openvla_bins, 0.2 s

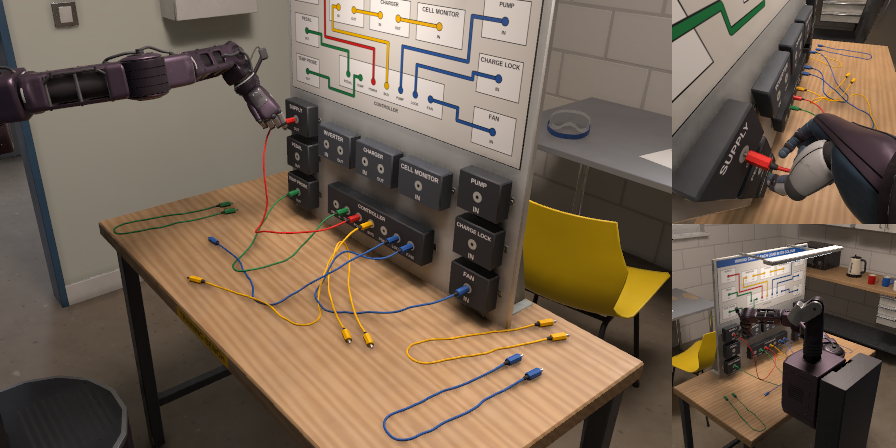R -138 -253 1602, 29 42 86, 53 67 -51, 12, tips 12 22 104, 13 58 105, 6 37 59, -8 34 52, -18 34 46. Base. Camera 1568, 0 -89 -45

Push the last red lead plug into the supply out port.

128 128 129 128 128 128 40 128 128 128 128 128 128 128 128 128 128 127 129 128 128 128 128 128 128
